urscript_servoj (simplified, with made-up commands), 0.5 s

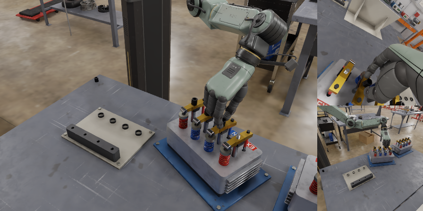R joints 10 50 52 -38 -91 72, 775 -241 198, -1 -3 -100, 7 -100 3, 8, tips 13 36 148, 28 74 150, 8 54 84, -13 51 74. Torso joints 758. Base. Camera 1205 -687 703, -69 39 -61, 50 87 -1
servoj([0.1663, 0.8747, 0.9010, -0.6593, -1.5914, 1.2546])
rq_move(237)
set_thumb([0.013, 0.036, 0.148])
set_index([0.028, 0.074, 0.150])
set_middle([0.008, 0.054, 0.084])
set_ring([-0.013, 0.051, 0.074])
set_torso([0.758])
set_base([0.000, 0.000, 0.0000])

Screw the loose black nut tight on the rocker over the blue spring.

servoj([0.1665, 0.8757, 0.8985, -0.6592, -1.5903, 1.2553])
rq_move(254)
set_thumb([0.014, 0.053, 0.147])
set_index([0.030, 0.057, 0.148])
set_middle([0.008, 0.053, 0.083])
set_ring([-0.013, 0.051, 0.075])
set_base([0.000, 0.000, -0.0001])
